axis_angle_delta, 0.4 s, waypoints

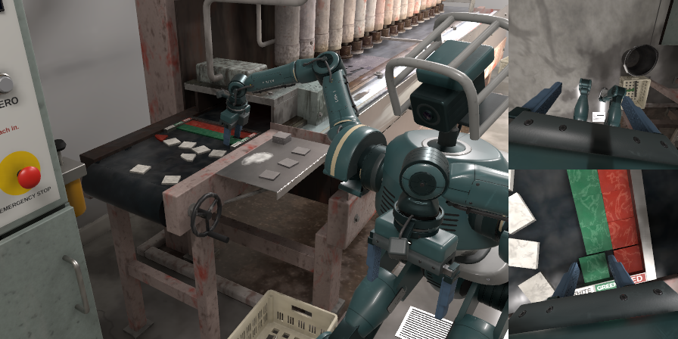R -2 -762 818, -5 -28 -96, -97 -22 11, 54. L 395 132 930, 0 0 -100, 0 -100 0, 110. Base. Camera 955 395 1433, -61 -66 -44, -73 68 -2

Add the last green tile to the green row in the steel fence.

right position: -1.8 -0.5 0.2; rotation: -0.28 0.96 0.03 4.2
left position: 0.0 0.0 0.0
base: 0.0 0.0 0.0
